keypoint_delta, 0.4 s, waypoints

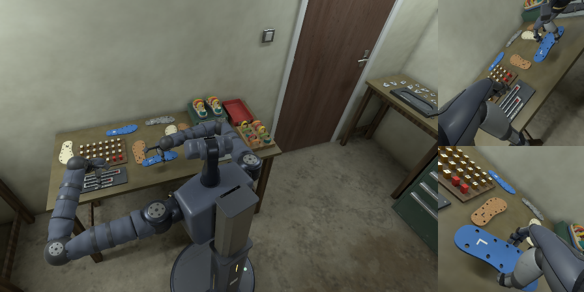R -286 1082 1008, -1 100 2, -44 -2 90, 61, tips 15 7 124, 24 82 125, 6 85 125, -10 41 58, -22 41 52. L -508 975 771, 0 100 0, 0 0 -100, 96, tips 15 12 123, 21 -106 124, 4 -106 125, -13 -107 122, -28 -104 102. Base. Camera 1143, 3 70 71, 100 -4 0

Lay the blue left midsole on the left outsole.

R565492540509500524490501474t500508500i500497500m500496499r499501499l500501500 L500500500500500500500500500 B500500500
